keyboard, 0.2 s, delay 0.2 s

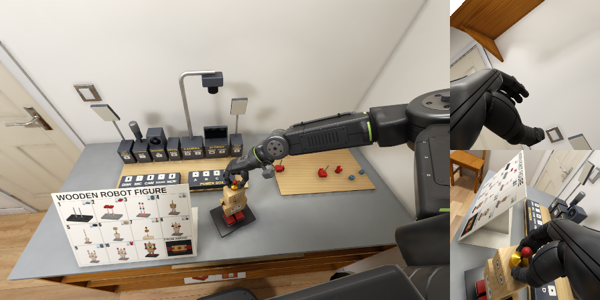R 34 515 311, -7 97 -24, -95 1 31, 18, tips 13 24 104, 20 55 106, 5 54 105, -8 35 47, -18 34 43. L -440 170 242, 2 59 80, 26 77 -58, 50, tips 13 -8 104, 17 -71 106, 3 -70 105, -11 -71 102, -23 -72 92. Base. Head -12 48. Camera 1599, 0 74 67, 100 0 0

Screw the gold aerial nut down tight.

R> d1 w1 e13 x15 L> d1 w1
